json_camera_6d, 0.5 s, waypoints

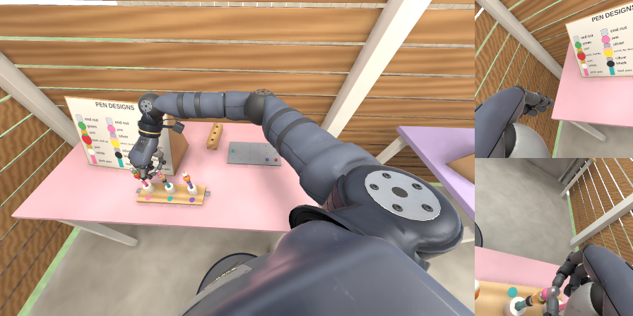R -277 50 548, 0 62 79, -45 70 -55, 4, tips 17 33 107, 18 60 108, 6 43 74, -10 40 66, -21 39 59. L -514 68 172, 0 62 79, 56 65 -51, 96, tips 15 12 123, 21 -106 124, 4 -106 125, -13 -107 122, -28 -104 102. Base. Head -34 52. Camera 618, 0 -62 -79
{"right": {"position": [-0.277, 0.050, 0.548], "rotation": [0.893, 0.353, -0.278, -0.450, 0.702, -0.553], "gripper": 0.004, "thumb": [0.017, 0.033, 0.107], "index": [0.018, 0.060, 0.108], "middle": [0.006, 0.043, 0.074], "ring": [-0.010, 0.040, 0.066], "little": [-0.021, 0.039, 0.059]}, "left": {"position": [-0.514, 0.068, 0.172], "rotation": [0.828, -0.442, 0.346, 0.561, 0.650, -0.513], "gripper": 0.096, "thumb": [0.015, 0.012, 0.123], "index": [0.021, -0.106, 0.124], "middle": [0.004, -0.106, 0.125], "ring": [-0.013, -0.107, 0.122], "little": [-0.028, -0.104, 0.102]}, "base": [0.000, 0.000, 0.000], "head": [-0.595, 0.904]}

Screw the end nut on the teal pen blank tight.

{"right": {"position": [-0.275, 0.049, 0.549], "rotation": [0.616, 0.618, -0.489, -0.788, 0.485, -0.379], "gripper": 0.000, "thumb": [0.021, 0.056, 0.091], "index": [0.023, 0.037, 0.092], "middle": [0.006, 0.043, 0.071], "ring": [-0.010, 0.040, 0.063], "little": [-0.020, 0.039, 0.056]}, "left": {"position": [-0.514, 0.068, 0.171], "rotation": [0.828, -0.442, 0.346, 0.561, 0.650, -0.512], "gripper": 0.096, "thumb": [0.015, 0.012, 0.123], "index": [0.021, -0.106, 0.124], "middle": [0.004, -0.106, 0.125], "ring": [-0.013, -0.107, 0.122], "little": [-0.028, -0.104, 0.102]}, "base": [0.000, 0.000, 0.000], "head": [-0.595, 0.904]}
